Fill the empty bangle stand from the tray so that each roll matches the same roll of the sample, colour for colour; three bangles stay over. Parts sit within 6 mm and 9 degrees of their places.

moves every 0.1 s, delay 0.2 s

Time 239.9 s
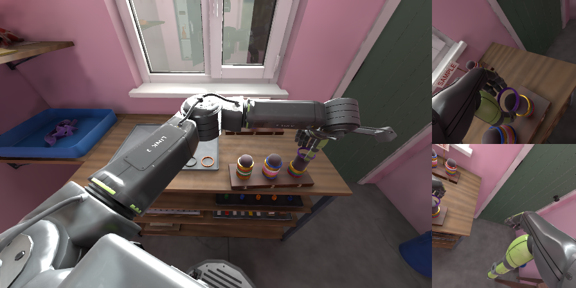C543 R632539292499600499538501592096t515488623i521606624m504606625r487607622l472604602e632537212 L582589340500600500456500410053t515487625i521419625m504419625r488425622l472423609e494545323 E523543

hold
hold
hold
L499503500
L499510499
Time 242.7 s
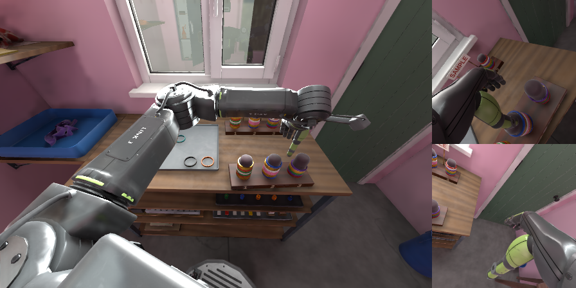C543 R632539292499600499538501592096t515488623i521606624m504606625r487607622l472604602e632537211 L562582344501600500457501410074t515498624i521409625m504408625r488408622l473410609e471542332 E523543

L443499512499497500500
L443500512500497500500
L443503512500497501500
L444504512499497501500
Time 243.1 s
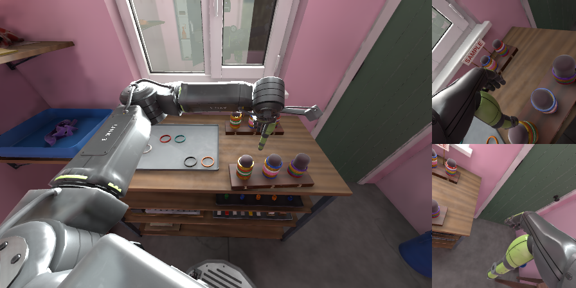C543 R632539292499600499538501592096t515488623i521606624m504606625r487607622l472604602e632537211 L538582349501600500461501408074t515498624i521409625m504408625r488408622l473410609e448543334 E523543

L444505512499496500500
L443506512500496500500
L444507512500496500500
L444507512499496500500
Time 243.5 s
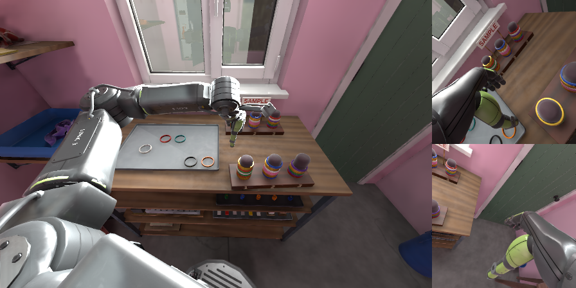C543 R632539292499600499538501592096t515488623i521606624m504606625r487607622l472604602e632537211 L517583354500600500465500406074t515498624i521409625m504408625r488408622l473410609e431545331 E523543

L445508511499496501500
L445510512500497501500
L446511512500497500500
L445511512500496500500
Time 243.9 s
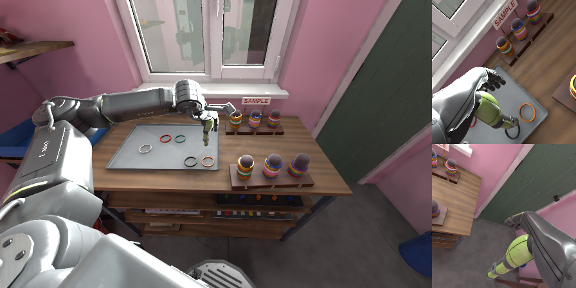C543 R632539292499600499538501592096t515488623i521606624m504606625r487607622l472604602e633537211 L493587359500600500471500404074t515498624i521409625m504408625r488408622l473410609e411549322 E523543

L446512511500496500500
L445513511500496500500
L446514512501496500500
L447515512501497500500
